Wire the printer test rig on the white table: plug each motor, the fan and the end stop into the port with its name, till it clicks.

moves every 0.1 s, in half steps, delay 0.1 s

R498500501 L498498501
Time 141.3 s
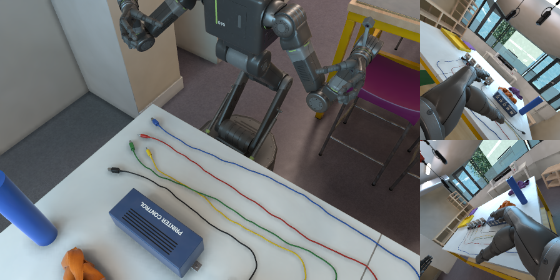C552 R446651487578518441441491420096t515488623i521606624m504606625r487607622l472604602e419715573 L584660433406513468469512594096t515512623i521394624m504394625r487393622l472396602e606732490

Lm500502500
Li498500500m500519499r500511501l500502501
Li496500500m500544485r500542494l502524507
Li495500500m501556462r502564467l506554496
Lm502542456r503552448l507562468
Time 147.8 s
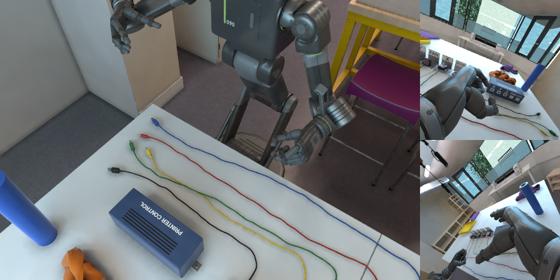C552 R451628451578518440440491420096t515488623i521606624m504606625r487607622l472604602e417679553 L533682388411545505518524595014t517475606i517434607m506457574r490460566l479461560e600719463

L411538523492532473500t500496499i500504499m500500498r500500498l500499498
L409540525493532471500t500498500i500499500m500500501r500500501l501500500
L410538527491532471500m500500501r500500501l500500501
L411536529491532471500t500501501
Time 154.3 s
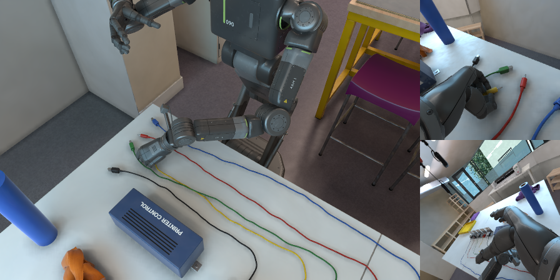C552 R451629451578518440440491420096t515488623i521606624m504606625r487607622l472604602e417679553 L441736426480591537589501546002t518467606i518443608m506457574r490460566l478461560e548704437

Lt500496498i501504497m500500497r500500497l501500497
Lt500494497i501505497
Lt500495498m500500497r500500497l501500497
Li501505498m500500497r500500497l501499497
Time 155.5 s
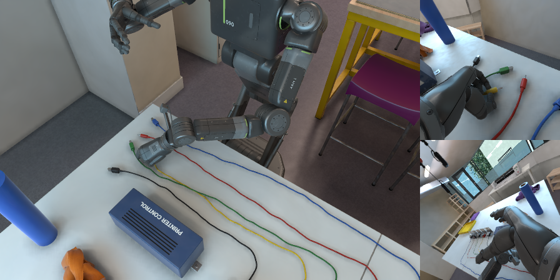C552 R451629451578518440440491420096t515488623i521606624m504606625r487607622l472604602e417679553 L441734426480590538588500548001t518466606i519443608m506456564r490459557l478459552e548704437

L511466488516474499500t500498499m500499501l500500501e507498494
L512468484520468498500m500500502r500499501e512492484
L515472479522464497500e514492483
L516474476523462499500
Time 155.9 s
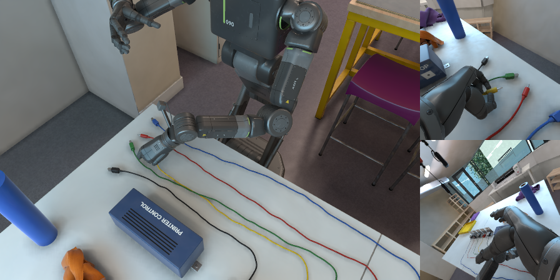C552 R451629451578518440440491420096t515488623i521606624m504606625r487607622l472604602e417679553 L442728423473586544577492563001t518466606i518443608m506456566r490458558l478459553e550703435

L517478474525462499500
L519480471525462499500
L519482471522464497500
L519484471522464497500
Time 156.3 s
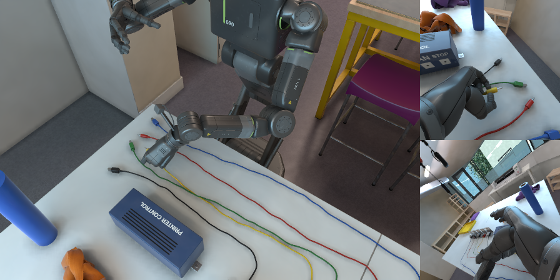C552 R451629451578518440440491420096t515488623i521606624m504606625r487607622l472604602e417679553 L445724418462578549559480578001t518466606i518443608m506456566r490458558l478459553e552704435

L519486471522464497500
L519488471522462497500
L518490470522462497500e509494489
L518492470523462499500e512490484
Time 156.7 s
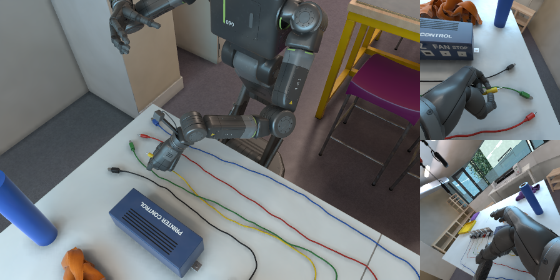C552 R451629451578518440440491420096t515488623i521606624m504606625r487607622l472604602e417679553 L448722412450571549537466586001t518466606i518443608m506456566r490458558l478459553e552705436

L517494468522464497500
L517494468523464499500
L515496468522464497500
L515500468524462497500
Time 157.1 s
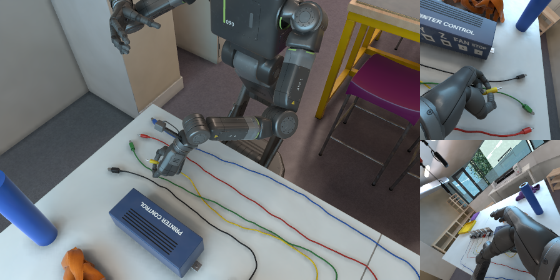C552 R451629450578518440440491420096t515488623i521606624m504606625r487607622l472604602e417679553 L450721405439565546516453587001t518466606i518443608m506456566r490458558l478459553e553704435

L514500469522462497500
L514500469523462499500e498494494
L512502469523462499500e502488485
L511504467522462497500e498488486
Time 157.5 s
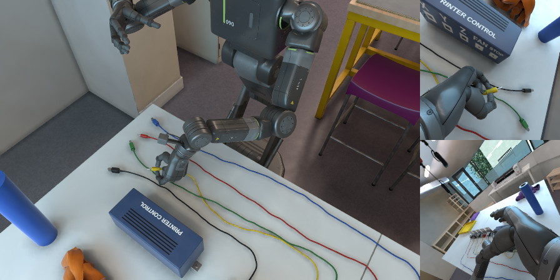C552 R451629451578518440440491420096t515488623i521606624m504606625r487607622l472604602e417679553 L452722399429559539493439579001t518466606i518443608m506456566r490458558l478459553e553703434

L509506468522464497500
L505508469522464497500e488490493
L501510470523464499500e490484488
L500510471522462497500e486482488
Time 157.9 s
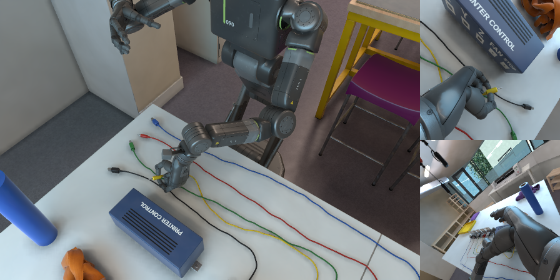C552 R451629451578518440440491420096t515488623i521606624m504606625r487607622l472604602e417679553 L452723392421554529475428565001t518466606i518443608m506456566r490458558l478459553e551701432

L498510471522462497500e485478486
L493510475522462497500e479478487
L491508476523462499500
L490508480523466499500
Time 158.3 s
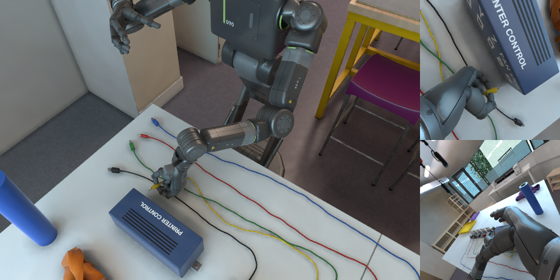C552 R451629450578518440440491420096t515488623i521606624m504606625r487607622l472604602e417679553 L451726387416552517460420545001t518466606i518443608m506456566r490458558l478459553e547697430

L492504488518472499500
L494500493510482499500t500499500i501504498m500500501r500500501l501500501
L499498496504490499500
hold
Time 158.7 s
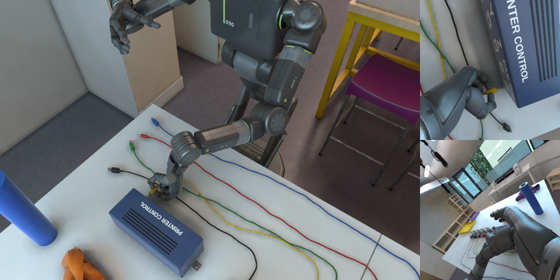C552 R451629451578518440440491420096t515488623i521606624m504606625r487607622l472604602e417679553 L449727384415551509454417531002t517466606i519443608m506456566r490458559l479459554e543696431

hold
L502498501
hold
L500498500502502499500
L497498497506502498500
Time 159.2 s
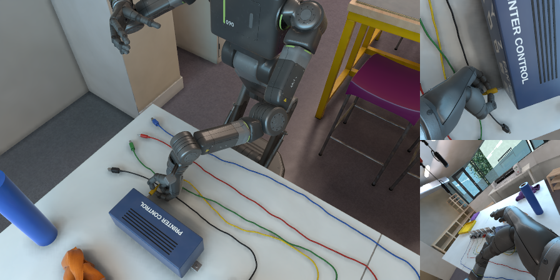C552 R451629451578518440440491420096t515488623i521606624m504606625r487607622l472604602e417679553 L449727384415552509453417531002t517466607i519443608m506456567r490458559l479459554e543695431

L496498493505502496500
L496498493
L498498494
L498498494
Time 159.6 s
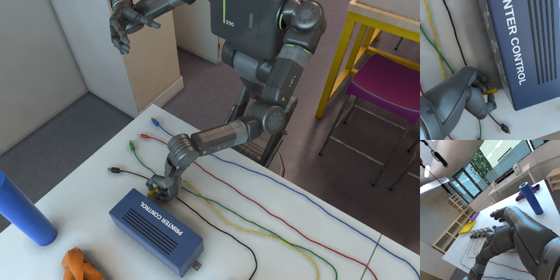C552 R451629451578518440440491420096t515488623i521606624m504606625r487607622l472604602e417679553 L448727383416553511452417530002t517466607i519443608m506456567r490458559l479459554e540693430

L498498494
L497498497
L497496497
hold
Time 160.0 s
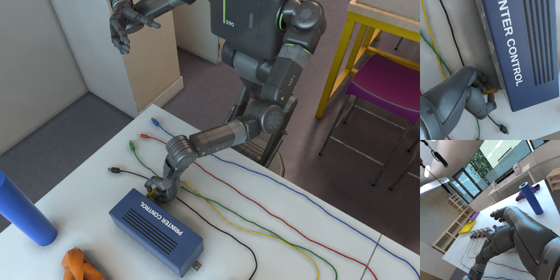C552 R451629451578518440440491420096t515488623i521606624m504606625r487607622l472604602e417679553 L447727382416553511452417530002t517466607i519443608m506456567r490458559l479459554e539692430

L501496498
hold
hold
hold
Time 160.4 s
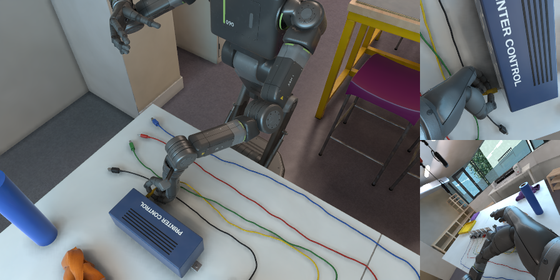C552 R451629451578518440440491420096t515488623i521606624m504606625r487607622l472604602e417679553 L447727382416553511452417530002t517466607i519443608m506456567r490458559l479459554e539691429

L499498498t502495498i501505497
L497496497t501493497i501507496m500500499r499500499l500500499
L494494495t502492496m500500498r499499498l500499498
L496494493t501490495i501509495m500500497
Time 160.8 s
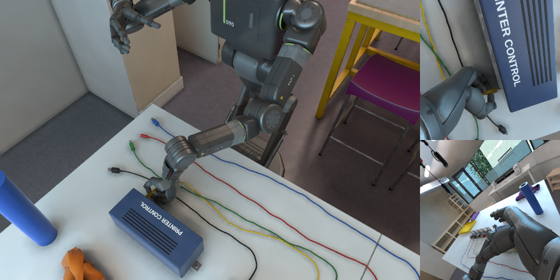C552 R451629451578518440440491420096t515488623i521606624m504606625r487607622l472604602e417679553 L446727381416553511452417530001t517466606i519443607m506456566r490458559l479459553e538690429

L496494493t501489494i502511494m500499498r500499498l500499498
L496496495t501487494i502513493m500499498
L496494495t502486493i503514492
L494492493t502485492i503516490r500500499
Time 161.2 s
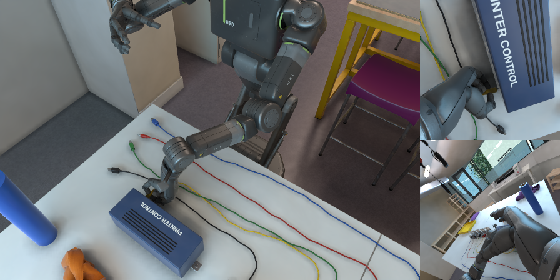C552 R451629451578518440440491420096t515488623i521606624m504606625r487607622l472604602e417679553 L446727380416553511452417529000t517464605i521443608m506455563r490457557l478458551e537689429

L493490492t503485492i501517489
L493492492
L491492490
L491490490
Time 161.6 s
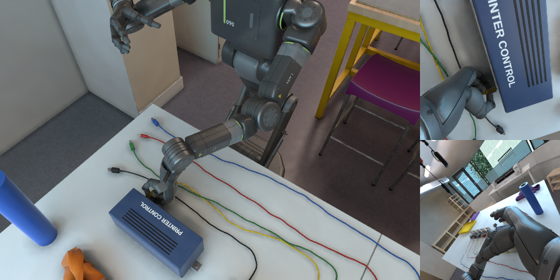C552 R451629451578518440440491420096t515488623i521606624m504606625r487607622l472604602e417679553 L445726379416553511452417529000t516464605i518443608m506455563r490457556l478458551e535688429

L491490492
L491488492
hold
hold
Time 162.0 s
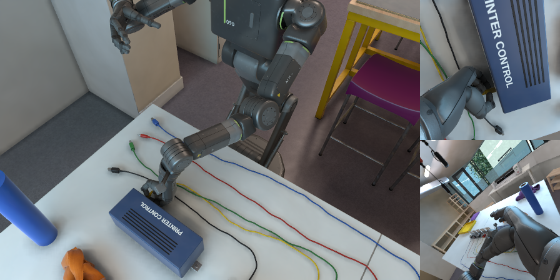C552 R451628451578518440440491420096t515488623i521606624m504606625r487607622l472604602e417679553 L444726379416553511451418529000t515463605i518443608m506455563r490457556l478458551e535687429

hold
L497492497
L502496499t503489494i503514492
L505500503t501496498i501505498
L506500505t499500500i500499500
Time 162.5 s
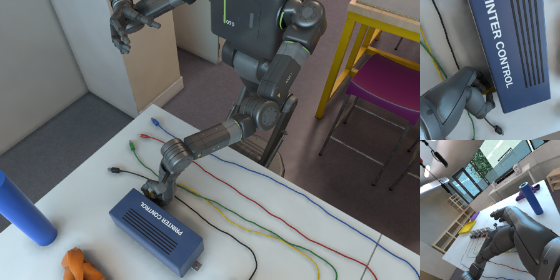C552 R451629451578518440440491420096t515488623i521606624m504606625r487607622l472604602e417679553 L444726379416553511452417529000t516464605i518443608m506455563r490457556l478458551e536688429

Lt500501500
Lt500502501i500498500
Lt500502500i500498500
Lt500504501i500497500
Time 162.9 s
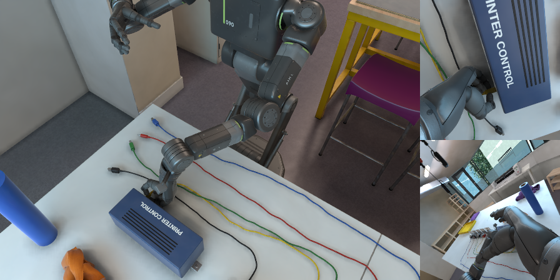C552 R451629450578518440440491420096t515488623i521606624m504606625r487607622l472604602e417679553 L445727379416553511452417530003t515466606i518440609m506455563r490457556l478458551e536688429

Lt500503500
Lt501501500i500497499m500501504r500502502l500501501
Li499499499m500502507r500501504l501502505
L508494500t502500500m500502507l500501503
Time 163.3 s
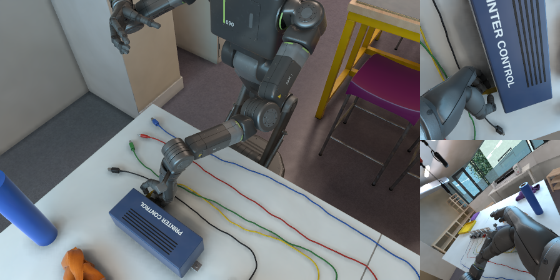C552 R451629451578518440440491420096t515488623i521606624m504606625r487607622l472604602e417679553 L445727379416553511452417530007t516469606i518437608m506456565r490458557l478459552e536689429

L516486499m500500506r500501506l501501506
L525474501m500500505l500501504
L533458505498502501500m500500502r500501505
L532450517494508500500m500500502r500500502l500500502
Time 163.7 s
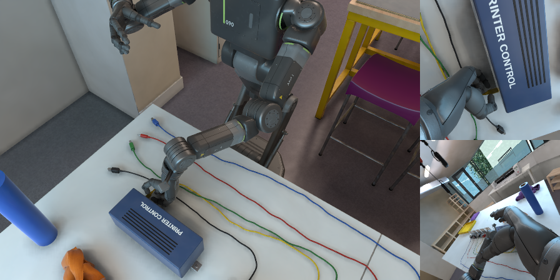C552 R451629451578518440440491420096t515488623i521606624m504606625r487607622l472604602e417679553 L448724379416553511452417530007t517469606i518437608m506457573r490460564l478461558e540690428

L527450534489514497500r500500502
L513460548484522494500t500505501i500496500l501500501
L503470558477528492500e520510498
L496480564475532493500t500504500
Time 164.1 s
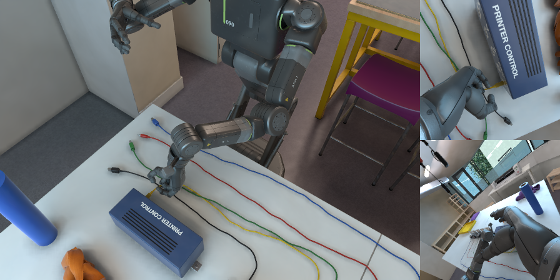C552 R451629451578518440440491420096t515488623i521606624m504606625r487607622l472604602e417679553 L452715386419556515454422541010t517471606i518435608m506457574r490460566l479461559e544693428

L493486567473534494500
L493492567473534494500
L490496566472534492500
L489500566472534492500
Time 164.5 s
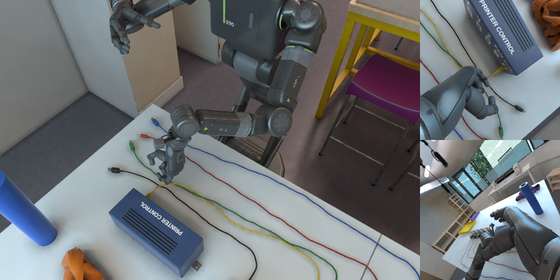C552 R451629451578518440440491420096t515488623i521606624m504606625r487607622l472604602e417679553 L450714399426563521462434564014t517474606i518433608m506457574r490460566l479461560e547696429

L487502567472534492500
L487506567472534492500
L487508567473532494500
L486510565473532494500
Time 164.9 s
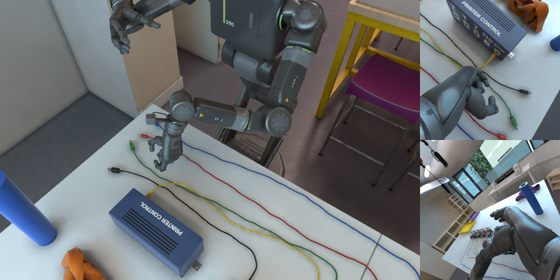C552 R451629451578518440440491420096t515488623i521606624m504606625r487607622l472604602e417679553 L448715412435572524475449583014t517474606i518433608m506457574r490460566l479461560e546697430

L484510565473532494500
L484512565472534492500e492498502
L484514565470534492500
L484516563470534492500
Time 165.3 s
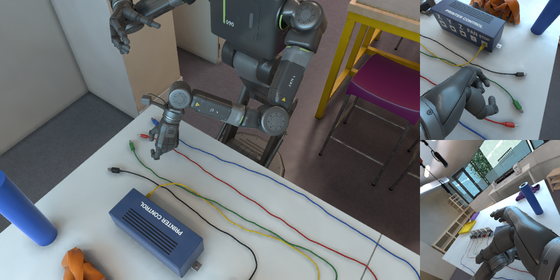C552 R451629451578518440440491420096t515488623i521606624m504606625r487607622l472604602e417679553 L445718424444579523492467594014t517474606i518433608m506457574r490460566l479461560e545697431

L484518563473534494500
L483522562473532494500
L482524560473532494500
L483528555475530493500
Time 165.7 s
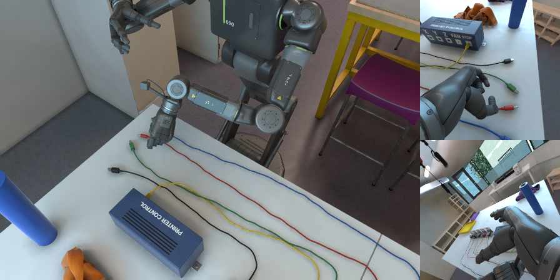C552 R451629451578518440440491420096t515488623i521606624m504606625r487607622l472604602e417679553 L441722436453586519513485598014t517474606i518433608m506457574r490460566l479461560e542698434

L483528547477528492500e483496507
L487526533484522494500e485496507
L489520520489514497500e491496505
L496512507496506499500
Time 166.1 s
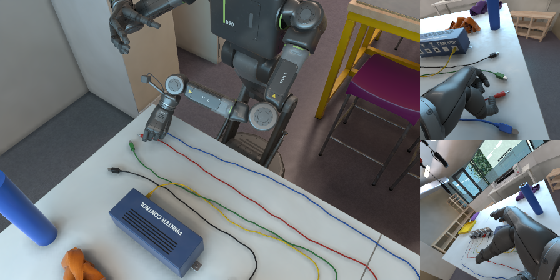C552 R451629451578518440440491420096t515488623i521606624m504606625r487607622l472604602e417679553 L438728444460590514529498596014t517474606i518433608m506457574r490460566l479461560e539698435

hold
L502500499
hold
hold
L499504502
